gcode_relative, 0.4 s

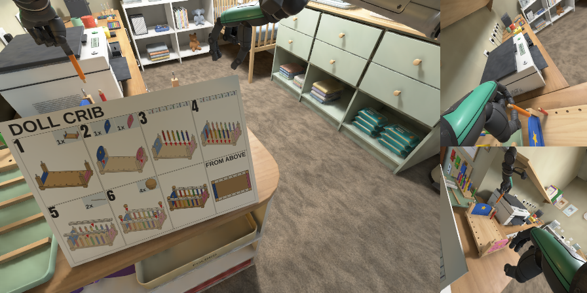R 653 107 259, 10 28 -96, 34 89 29, 34, tips 15 22 124, 24 71 125, 6 71 125, -10 40 66, -21 39 60. L 644 537 255, 1 1 -100, -63 -78 -1, 3, tips 18 -34 106, 19 -58 108, 6 -45 63, -10 -43 56, -22 -42 51. Base. Head 11 34. Camera 170 18 457, 69 16 -71, 19 -98 -4

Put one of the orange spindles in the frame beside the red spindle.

T1 G91 G1 X0.0 Y0.0 Z0.0 A0.0 B0.0 C0.0 S33.5
T2 G91 G1 X40.8 Y-33.8 Z-53.1 A0.1 B0.0 C-7.7 S0.0
